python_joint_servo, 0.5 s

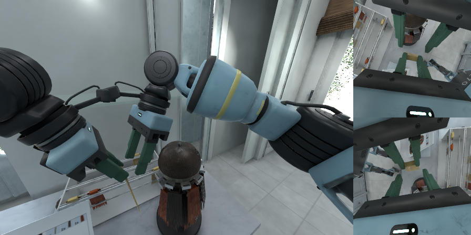R joints 135 7 -75 77 122 -94 -47, 441 71 410, -24 34 -91, 82 58 0, 55. L joints 145 46 -81 121 110 -77 -155, 419 102 405, 27 -40 -88, -82 -57 0, 27. Torso joints 392. Base. Camera 212 -7 597, 94 -7 -34, -7 -100 0
right.servo_j([2.350, 0.129, -1.305, 1.340, 2.133, -1.640, -0.821])
right.gripper.move(0.055)
left.servo_j([2.530, 0.805, -1.415, 2.119, 1.912, -1.348, -2.702])
left.gripper.move(0.027)
torso.move(0.392)
base.move(0.000, 0.000, 0.000)

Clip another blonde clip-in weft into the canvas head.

right.servo_j([2.308, 0.126, -1.319, 1.399, 2.100, -1.589, -0.786])
left.gripper.move(0.015)
